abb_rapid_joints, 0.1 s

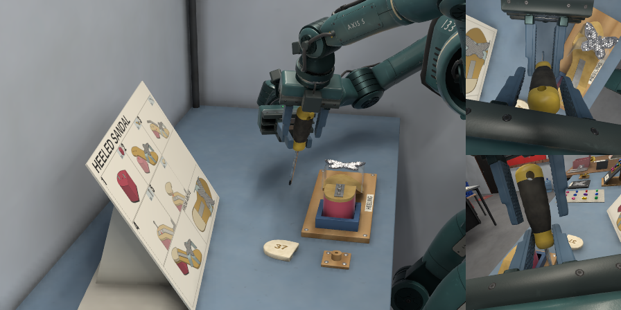R joints 54 -4 -59 67 -61 62 -76, 388 238 160, -44 89 -13, 89 45 5, 27. L joints -11 130 9 127 130 -45 138, 379 252 191, 19 -29 -94, -95 -30 -10, 52. Torso joints 379. Base. Camera 160 1526 683, 25 -89 -39, -96 -26 -2
T_ROB_R: MoveAbsJ [54.2,-4.5,-59.3,67.5,-61.4,62.1,-76.2], vmax, fine, tool0;
T_ROB_R: g_MoveTo 26.5;
T_ROB_L: MoveAbsJ [-11.4,130.1,9.1,126.8,130.4,-44.8,137.5], vmax, fine, tool0;
T_ROB_L: g_MoveTo 52.4;
Set_torso [379.4];
Set_base [0.0,0.0,0.0];

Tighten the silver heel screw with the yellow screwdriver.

T_ROB_R: g_MoveTo 0.7;
T_ROB_L: MoveAbsJ [-11.7,130.2,9.2,126.8,130.2,-44.4,137.6], vmax, fine, tool0;
Set_base [-0.1,0.2,0.0];
